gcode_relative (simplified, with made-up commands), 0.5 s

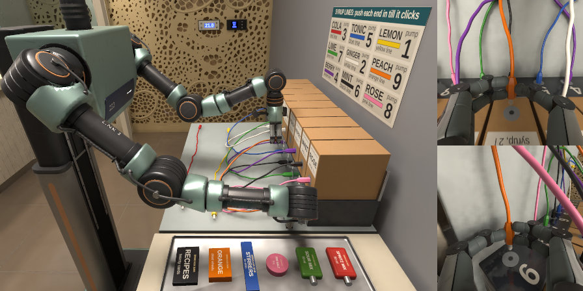R 625 -115 36, 4 72 -69, -3 69 72, 8, tips 0 -14 130, 12 11 131, -12 11 131. L 625 141 136, 7 -1 -100, 6 100 0, 8, tips 0 15 130, 12 -10 132, -12 -10 131. Base. Camera 455 -738 592, -5 88 -47, 100 4 -3

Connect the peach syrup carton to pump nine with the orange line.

T1 G91 G1 X13.2 Y-0.5 Z0.6 A0.2 B0.7 C-0.5 S0.0
T2 G91 G1 X12.7 Y-0.6 Z0.9 A0.4 B1.4 C2.0 S0.0
